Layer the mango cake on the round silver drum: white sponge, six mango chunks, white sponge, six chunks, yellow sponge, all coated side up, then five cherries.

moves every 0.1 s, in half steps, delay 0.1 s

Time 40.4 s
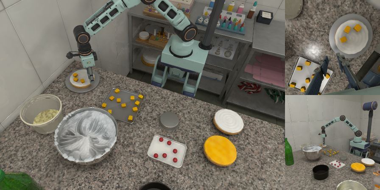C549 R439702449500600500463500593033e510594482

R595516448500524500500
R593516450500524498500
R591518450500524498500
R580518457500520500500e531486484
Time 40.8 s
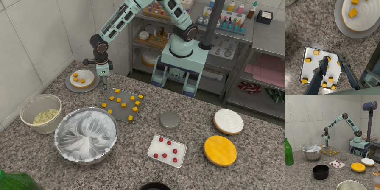C549 R460706438500600500482500598036e522587477

R562518466500516500500
R541518477500510498500
R523516489500506498500
R508510496
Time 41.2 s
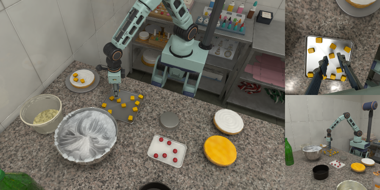C549 R474710431500600501494499600036e527585473

R502504500
R500500500
hold
hold
R500510500
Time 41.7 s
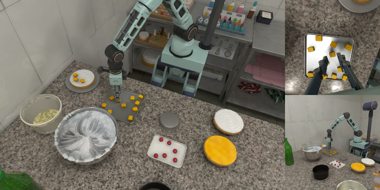C549 R475711430500600500496500600036e527585473

R500520500
R500532500
R498540500
R498534500
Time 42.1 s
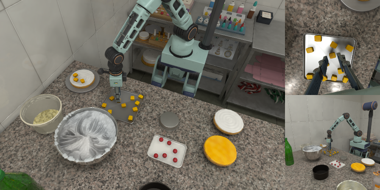C549 R475715430500600500496500600036e526587471

R500522500
R500508500
R500502500
hold
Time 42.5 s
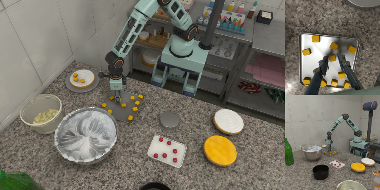C549 R475720430500600500496500600036e524589469

R500500500498500500486
hold
hold
hold
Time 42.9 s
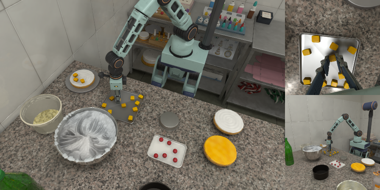C549 R475720430500600500496500600023e523589470

R500494500
R500484500
R496468502
R490454505
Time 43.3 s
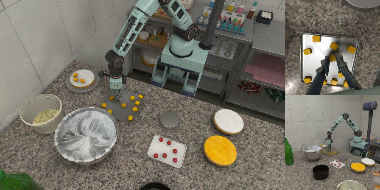C549 R475718430500600500495500600023e524589470

R489456509
R489466509
R490482507
hold
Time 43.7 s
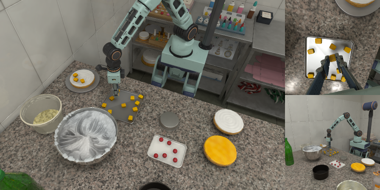C549 R472709432500600499496501600023e527585474

R498498500
hold
R500500500
R494500506
R483498515
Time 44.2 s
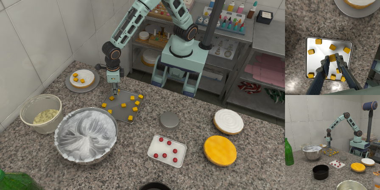C549 R472709432500600500496500600023e527585474

R462494530
R441492546
R425490559
R416488565
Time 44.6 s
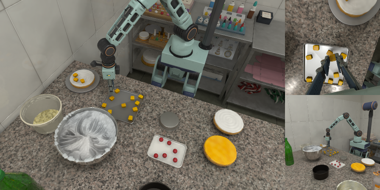C549 R464708438500600500496500600023e523586477

R414486567
R412486569
R414488569
R414490567502502500500
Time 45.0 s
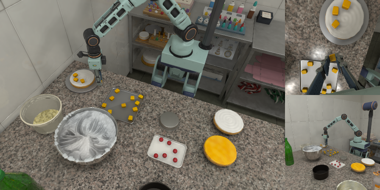C549 R445705453500600499495501600023e514590482

R425500559
R441514548
R464528528
R483538513
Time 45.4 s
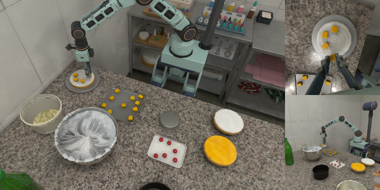C549 R428705466501600500496500600023e504598486

R494538502
R500526500
R500510500
R502504500
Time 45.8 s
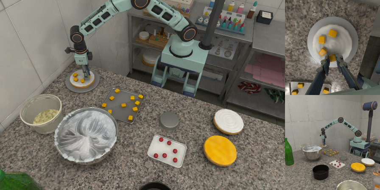C549 R426712467501600500496500600023e501602486

hold
hold
hold
R500500500500500500510
hold
